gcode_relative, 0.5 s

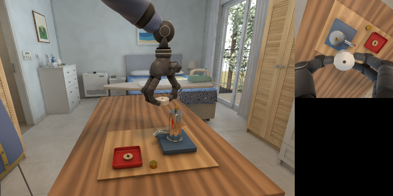R 789 122 1003, 0 1 -100, -86 -51 0, 47, tips 0 -36 161, 15 34 162, -15 33 163. Base. Camera 698 -468 1197, 5 96 -28, 100 -5 -1

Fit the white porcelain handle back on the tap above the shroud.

G91 G1 X44.1 Y-31.3 Z7.6 A0.2 B-0.3 C4.8 S32.8
